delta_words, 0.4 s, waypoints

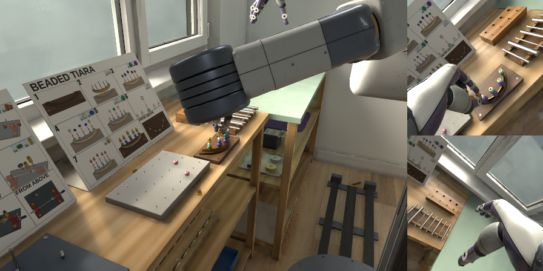R 227 119 1152, 0 100 0, -89 0 45, 96, tips 15 -12 123, 21 106 124, 4 106 125, -13 107 122, -28 104 102. L 45 384 833, 7 99 8, 74 0 -67, 0, tips 15 -36 124, 16 -59 126, 7 -43 70, -9 -41 62, -21 -40 56. Base. Camera 475, 0 44 90, 100 1 0

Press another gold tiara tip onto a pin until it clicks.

R right 0 L left 2 down 12 near 1 close 1t500496499i501505498m500500498r499500499l500500499 B500500500
